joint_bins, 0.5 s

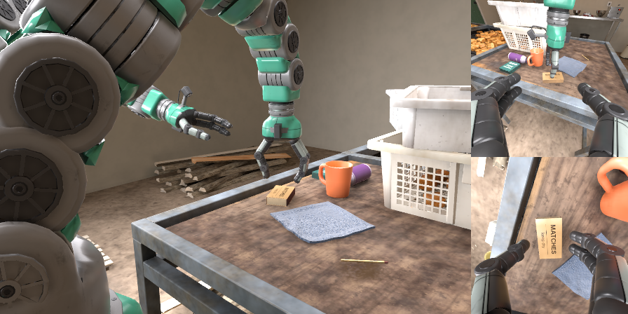R joints 32 14 -26 14 38 23 75, 707 -215 62, 5 1 -100, 15 -99 0, 62, tips 0 -40 145, 12 39 147, -12 39 147. L joints -28 18 29 15 38 27 -31, 709 -27 153, 3 -95 -32, -100 -3 0, 90, tips 0 54 146, 12 -53 147, -12 -53 147. Camera -128 -559 336, 84 48 -25, 49 -87 -3

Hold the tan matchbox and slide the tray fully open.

126 131 127 130 127 123 127 125 128 128 128 128 128 128 128 128 128 128 128 128 128 128 128 128 183 128 128 128 128 128 128 128 128 128
